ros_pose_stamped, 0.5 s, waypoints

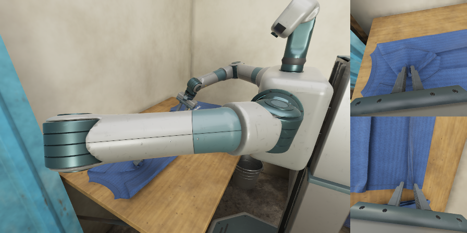R 631 -286 31, 43 -1 -90, 90 -2 43, 34. L 545 221 35, 61 -1 -80, -1 -100 0, 16. Base. Camera 71 699 538, 47 -78 -41, -86 -51 -1
right_pose: {position: {x: 0.6305, y: -0.2858, z: 0.0306}, orientation: {x: 0.696, y: 0.683, z: 0.155, w: 0.157}}
right_gripper: {position: 0.0339}
left_pose: {position: {x: 0.5451, y: 0.2209, z: 0.0347}, orientation: {x: 0.947, y: -0.006, z: 0.320, w: 0.001}}
left_gripper: {position: 0.0162}
base: {forward: 0.0000, left: 0.0000, turn_left: 0.000}

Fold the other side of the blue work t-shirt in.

right_pose: {position: {x: 0.5810, y: -0.2848, z: 0.0381}, orientation: {x: 0.706, y: 0.699, z: 0.082, w: 0.085}}
left_pose: {position: {x: 0.4859, y: 0.2245, z: 0.0326}, orientation: {x: 0.997, y: -0.007, z: 0.082, w: 0.000}}
base: {forward: 0.0001, left: 0.0000, turn_left: 0.000}
